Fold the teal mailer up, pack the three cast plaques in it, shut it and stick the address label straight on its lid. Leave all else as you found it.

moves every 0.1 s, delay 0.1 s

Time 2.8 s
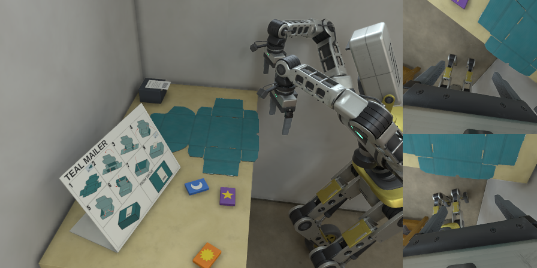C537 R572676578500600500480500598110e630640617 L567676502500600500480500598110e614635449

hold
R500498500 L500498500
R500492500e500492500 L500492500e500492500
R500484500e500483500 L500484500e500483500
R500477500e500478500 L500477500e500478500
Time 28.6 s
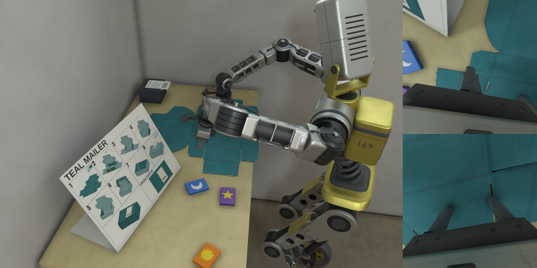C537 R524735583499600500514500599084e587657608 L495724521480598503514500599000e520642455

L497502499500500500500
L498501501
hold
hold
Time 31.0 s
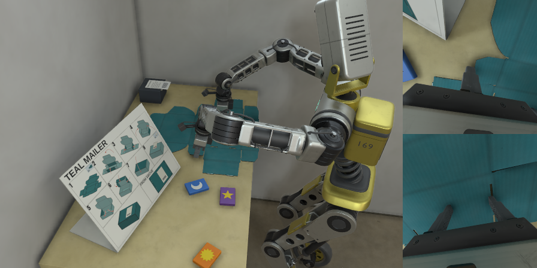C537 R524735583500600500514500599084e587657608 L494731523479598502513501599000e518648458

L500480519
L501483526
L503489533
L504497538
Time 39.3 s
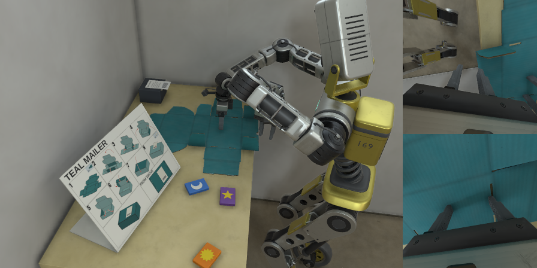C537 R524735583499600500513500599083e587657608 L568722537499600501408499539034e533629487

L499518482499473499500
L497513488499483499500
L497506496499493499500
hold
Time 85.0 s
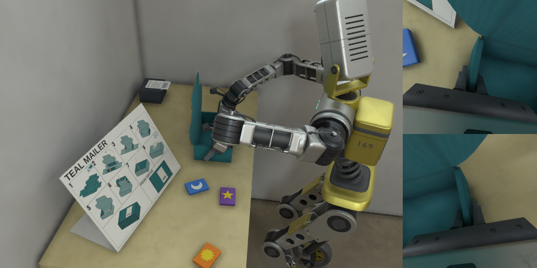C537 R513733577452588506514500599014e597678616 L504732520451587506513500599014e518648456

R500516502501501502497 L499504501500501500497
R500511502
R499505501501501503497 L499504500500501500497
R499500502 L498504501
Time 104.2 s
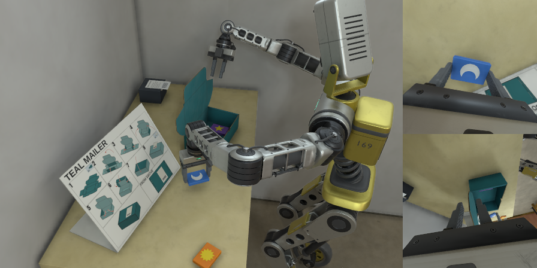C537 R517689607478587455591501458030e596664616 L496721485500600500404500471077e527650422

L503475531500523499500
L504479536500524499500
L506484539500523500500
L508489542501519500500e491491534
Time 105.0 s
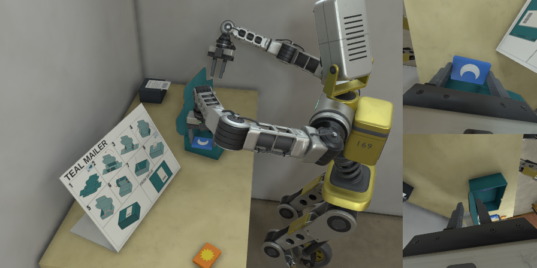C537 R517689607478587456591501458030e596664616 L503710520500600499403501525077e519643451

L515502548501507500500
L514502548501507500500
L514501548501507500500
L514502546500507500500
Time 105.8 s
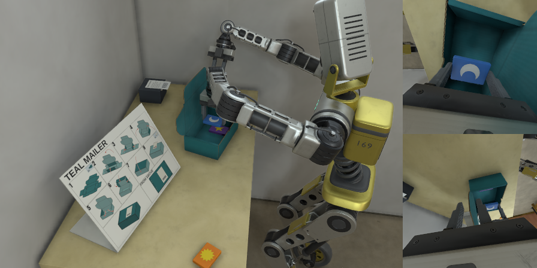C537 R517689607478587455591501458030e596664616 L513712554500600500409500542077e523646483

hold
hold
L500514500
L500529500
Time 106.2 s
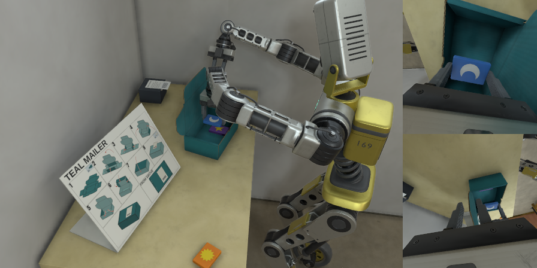C537 R517689607478587455591501458030e596664616 L513714554500600500409500542077e523647483

L500536499
L500534500
L500529500
L500523500
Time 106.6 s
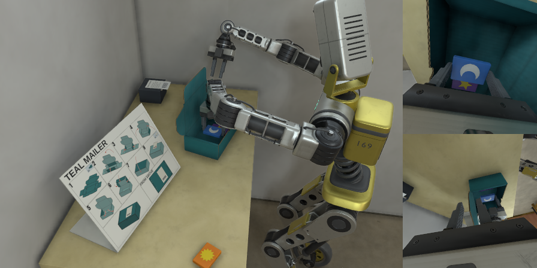C537 R517689607478587455591501458030e596664616 L513730554501600500409500542077e522655485

L500518499
L500512500
L500506500
hold
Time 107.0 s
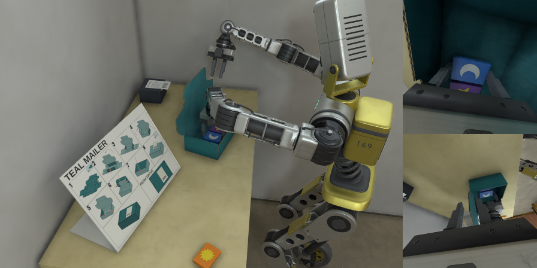C537 R517689607478587455591501458030e596664616 L513734554500600500409500542077e522658485

hold
L500500500500500500515
hold
hold
hold
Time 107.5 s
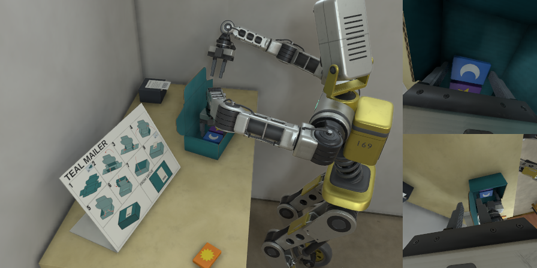C537 R517689607478587455591501458030e596664616 L513734554500600500409500542092e522658485

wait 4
L500496500
L499478500
L499458500
L500450499
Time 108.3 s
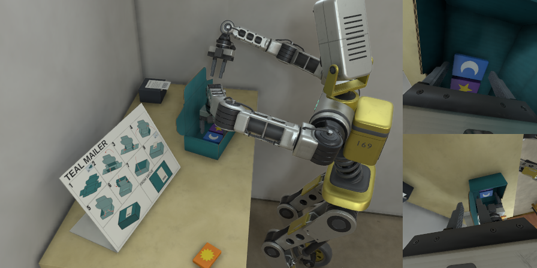C537 R517689607478587455591501458030e596664616 L513725554500600500409500542092e522653484

L501454495500499500500
L501469481499495500500
L500484465499492500500e495482465
L500494454500490500500
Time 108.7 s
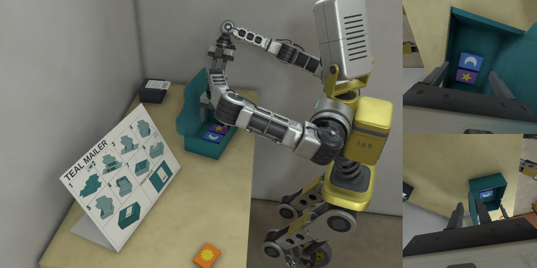C537 R517689607478587455591501458030e596664616 L513711546500600500407500536092e521644475

L501498450500489500500
L501500449500488499500
L501500449500488499500
L501499449499488500500
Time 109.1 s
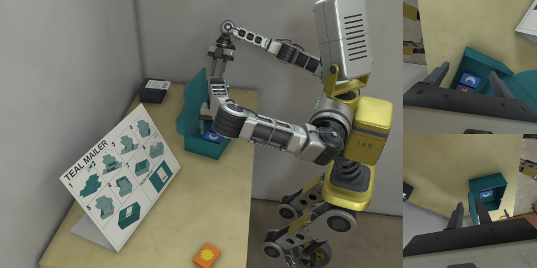C537 R517689607478587455591501458030e596664616 L514710523500600501402500519092e520642452

L501499448499488500500
L501500449499489500500e512500451
L501501449500489500500e515504452
L500501450500488499500e518507452
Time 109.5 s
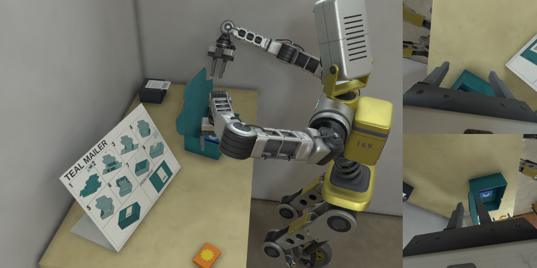C537 R517689607478587455591501458030e596664616 L514710501500600501400500502092e525642430

L498502449499486499500
L496504449499486500500
L495505450499485500500
L494506450499485500500
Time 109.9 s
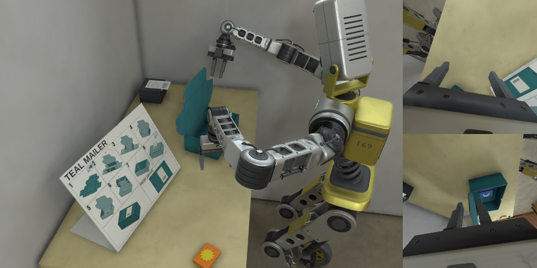C537 R517689607478587455591501458030e596664616 L513711478500600501402500480092e535649410

L494506449499485500500
L494506449500485500500
L493506450500484500500
L493506450499484500500
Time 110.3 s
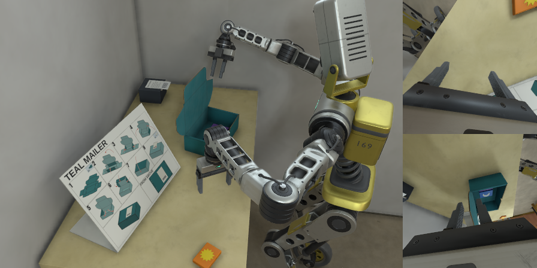C537 R517689607478587455591501458030e596664616 L509714453500600501411500455092e549661395

L494506450499485500500
L494506450499485500500
L493506450499484500500e526523490
L493506450500484500500e523521493
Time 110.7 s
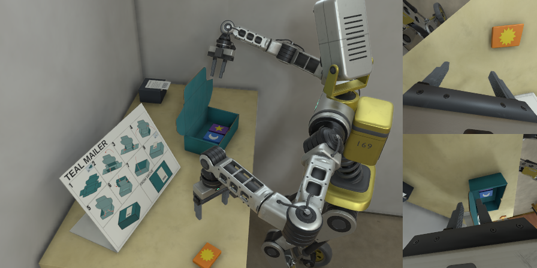C537 R517689607478587455591501458030e596664616 L507717434500600500422500437092e562672388

L494506450500485500500e521512494
L495506450499485500500
L494505455499486500500
L496503472499491500500
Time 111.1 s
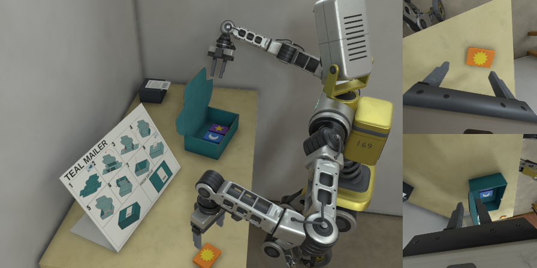C537 R517689607478587455591501458030e596664616 L504719411501600500440501420092e570676386

L498501490
hold
hold
L500500500
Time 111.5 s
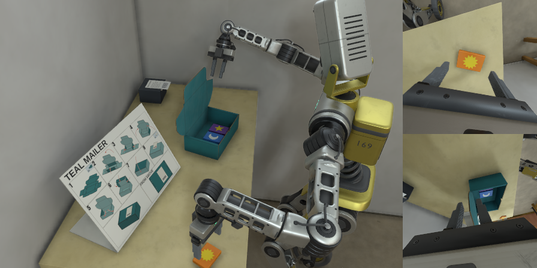C537 R517689607478587455591501458030e596664616 L504720410500600500441500420092e571676386

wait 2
L499511500500500500503
L499523500
L499527499
L499525499e502504500
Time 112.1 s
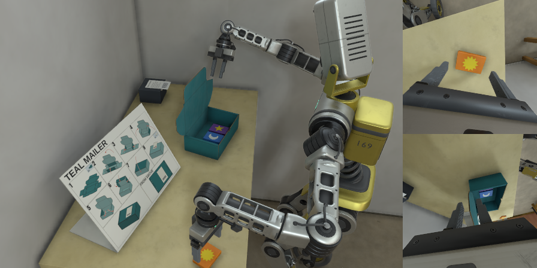C537 R517689607478587455591501458030e596664616 L504726410501600500441500420095e571676386

L500522500
L500518501
L500510500
L500503500
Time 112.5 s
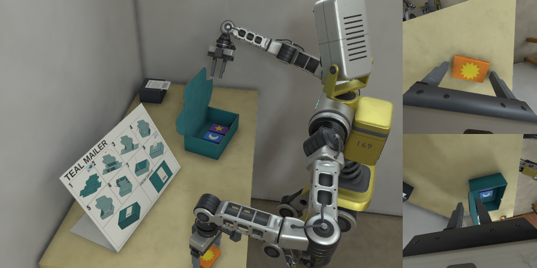C537 R517689607478587455591501458030e596664616 L504735410500600500441500420095e571677386

hold
L500500500
L500500500500500500477
hold
hold
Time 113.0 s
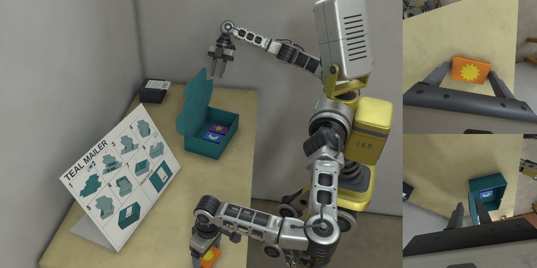C537 R517689607478587455591501458030e596664616 L504735410500600500441500420077e571677386

hold
L500500500500500500494
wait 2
L500485500
L500470501
L501468508500502500500
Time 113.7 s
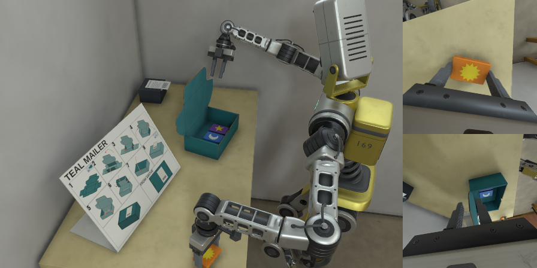C537 R517689607478587455591501458030e596664616 L504727410500600500440500420077e572676386

L502473516500505500500
L503481528500509500500e491497502
L504487539500512500500e485494504
L505491545500514500500e482491505
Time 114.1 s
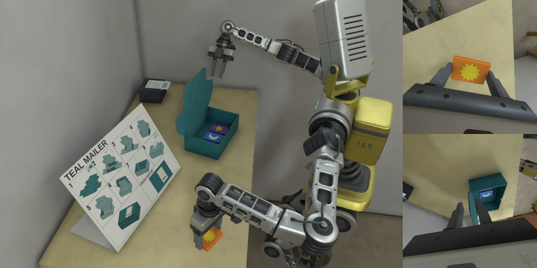C537 R517689607478587456591501458030e596664616 L505720421500600499431499428077e567674387

L506493547501515500500
L506494548501515500500
L506493548500514499500
L506493548500514499500
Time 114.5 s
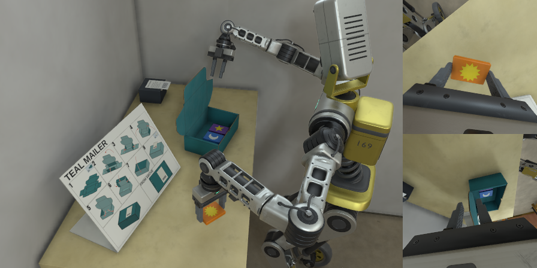C537 R517689607478587456591501458030e596664616 L508716445500600499415500447077e557667391

L506493548501515500500
L506493548501515500500
L506493548501514500500
L506493548501514500500e470474529
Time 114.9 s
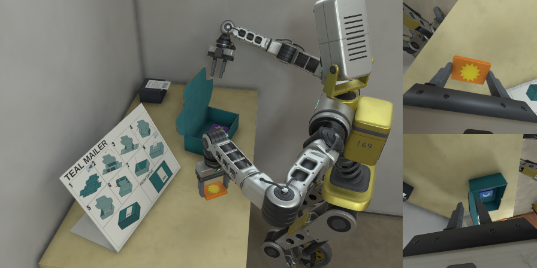C537 R517689607478587456591501458030e596664616 L511713466500600500406500467077e544658400

L506493547500515500500e471475532
L505493547500515500500e472478536
L504494548501515500500e474481539
L502495547501514500500
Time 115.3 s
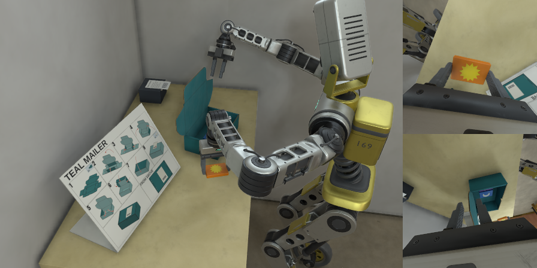C537 R517689607478587456591501458030e596664616 L513711485500600499401500487077e531648416

L500496547501514500500
L497499548501514500500
L495500548500514500500
L493501548500514501500
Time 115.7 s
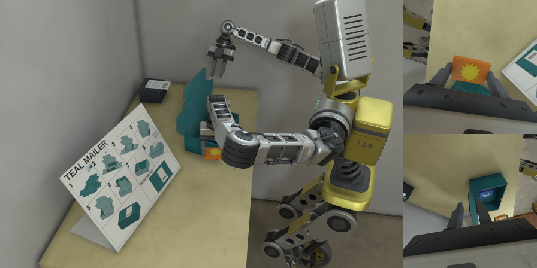C537 R517689607478587456591501458030e596664616 L512710508501600499401501511077e522644436

L492501548501515501500e490497546
L491502547501515500500e493499546
L491502547501514500500
L492502546500513500500
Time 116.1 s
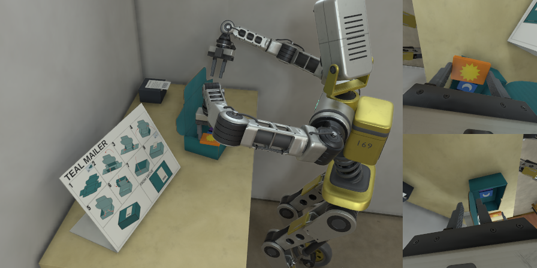C537 R517689607478587456591501458030e596664616 L508711529501600500406501533077e519644457

L493501542500512501500
L495501527501508501500
L497500510
L498500500500501500500
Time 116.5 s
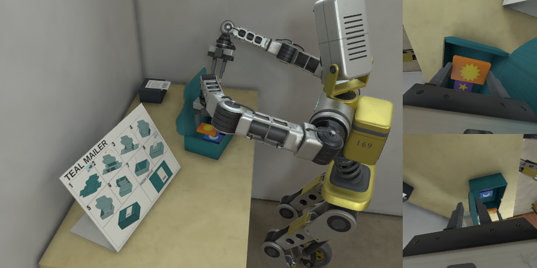C537 R517689607478587456591501458030e596664616 L506712539500600500409500542077e519646469

hold
L500500500500500500500
hold
hold
L500514500
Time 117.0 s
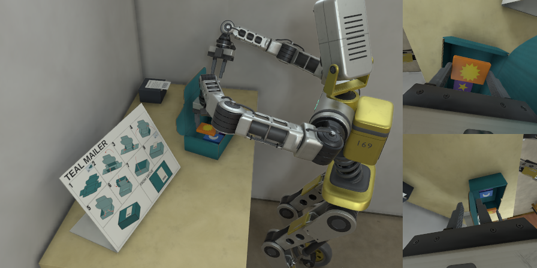C537 R517689607478587455591501458030e596664616 L506712539500600500409500542077e519646469

L500529500
L500536500
L500534500
L501529500
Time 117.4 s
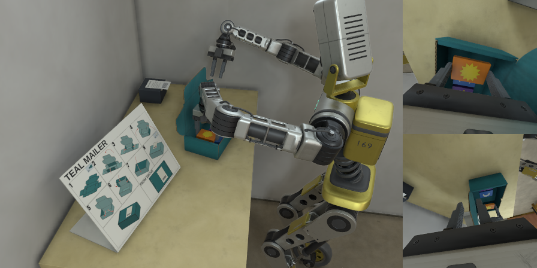C537 R517689607478587455591501458030e596664616 L506726539500600500409500542077e518653470

L500524500
L500517500
L500512500
L500506500
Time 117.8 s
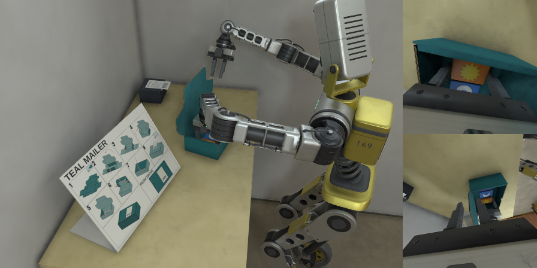C537 R517689607478587455591501458030e596664616 L506733539500600500409500542077e518658471

hold
hold
L500500499500500500514
hold
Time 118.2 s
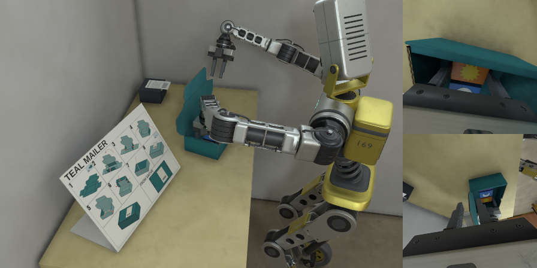C537 R517689607478587455591501458030e596664616 L506734539500600500409500542080e518658471

L500500500
hold
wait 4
L500488500
L500468500e502480497
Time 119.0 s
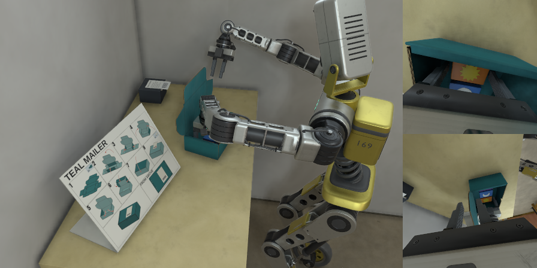C537 R517689607478587455591501458030e596664616 L506733539500600500409500542091e518657471

L499453500
L500450499
L497457491502500499500
L492467478504500498500
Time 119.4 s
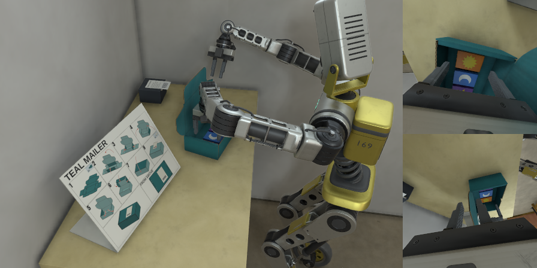C537 R517689607478587455591501458030e596664616 L506714539500600501409500542091e519647467

L488475466506500496500
L486480460508500496500
L485481459508500496500
L484482458508500496500
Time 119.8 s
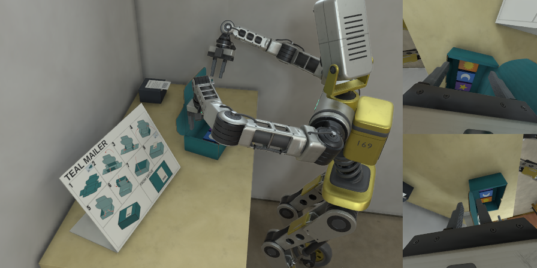C537 R517689607478587455591501458030e596664616 L500702521506599513409500542091e519646446

L482482464508500496500
L479483473507500496500e507501476
L474484486506500496500
L467485501505500496500
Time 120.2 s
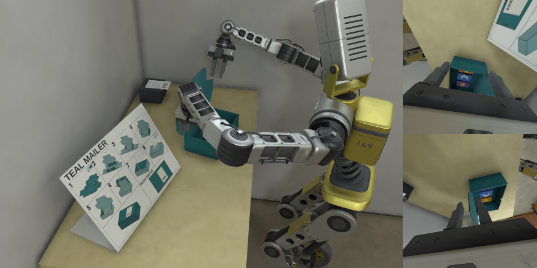C537 R517689607478587455591501458030e596664616 L490695509512596524409500542091e522647435

L463487513505500497500
L462489520504500497500
L469491518503499498500
L484495511
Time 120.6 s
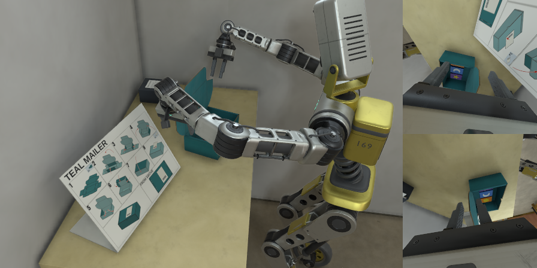C537 R517689607478587456591501458030e596664616 L476690515516594529410502542091e518648451

L495498504500500500500
hold
hold
hold
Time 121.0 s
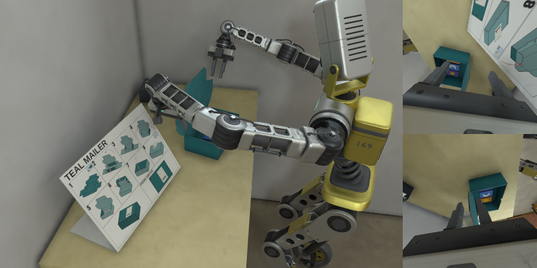C537 R517689607478587455591501458030e596664616 L474689517517594530409503542091e518648453

hold
R497502494499500500496 L502502505500499500460
R493504489499501499500 L505504511501499501460
R492505487 L507505514501500501460
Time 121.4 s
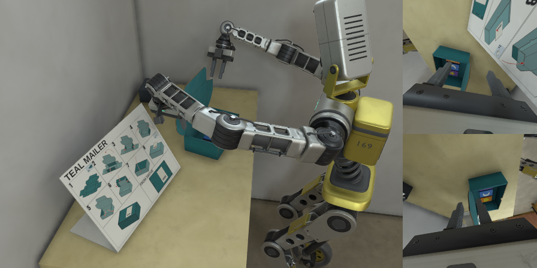C537 R516690605478586455590500457026e595665615 L475690519516594531409502541052e518648453

R492505487500501499500 L507505514500499500474
R492504486500501499500 L507505515
R493504488499501499500 L506505513
R496503492 L504503507
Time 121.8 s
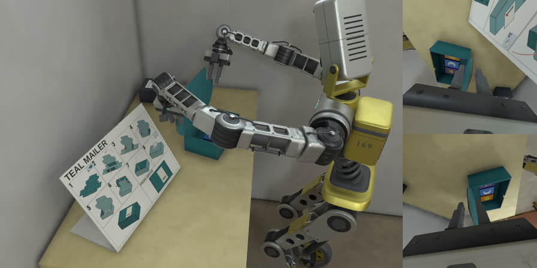C537 R512692599479587454590498456026e592666613 L478692526516594531409502541026e518649456

hold
hold
hold
L500500500
R500500500500500500495 L500500500500500501495
